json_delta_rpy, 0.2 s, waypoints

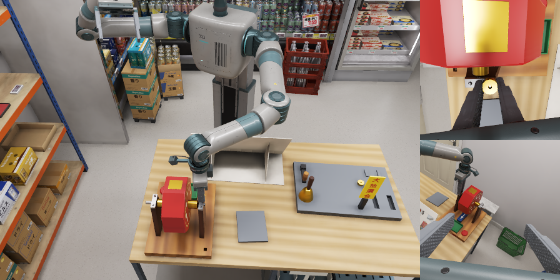R 510 -199 610, 66 56 -51, 72 -66 20, 128. L 771 288 221, 0 0 -100, -84 -55 0, 25. Base. Camera 1337 666 1216, -60 -35 -72, -48 88 -3

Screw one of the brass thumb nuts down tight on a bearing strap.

{"right": {"position": {"x": 0.2, "y": 0.2, "z": -0.1}, "rotation": {"roll": -0.1, "pitch": 0.0, "yaw": 0.0}}, "left": {"position": {"x": 0.6, "y": 0.8, "z": 0.1}, "rotation": {"roll": 0.0, "pitch": -0.4, "yaw": -34.5}, "grip": 0.12}, "base": {"forward": 0.0, "left": -0.1, "turn_left": 0.0}}
